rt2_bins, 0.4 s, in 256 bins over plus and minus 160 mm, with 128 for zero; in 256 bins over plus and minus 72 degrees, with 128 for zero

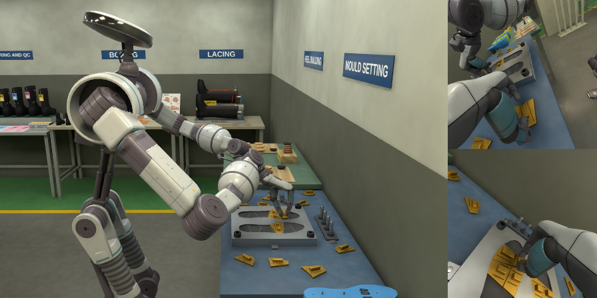R 666 38 879, 10 -20 -98, 99 -9 12, 0, tips 21 45 153, 24 72 155, 9 56 78. L 493 245 847, 0 1 -100, -27 96 1, 26, tips 24 -26 134, 25 -90 135, 9 -55 93. Base. Camera 439 -1426 1547, -2 97 -26, 100 1 -1

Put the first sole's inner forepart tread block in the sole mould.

0 128 125 126 141 129 128 255 128 128 128 128 128 128 128 128 128 128 128 128 128 128 128 199 128 128 128 128 128 128 128 128 128 128 128 128
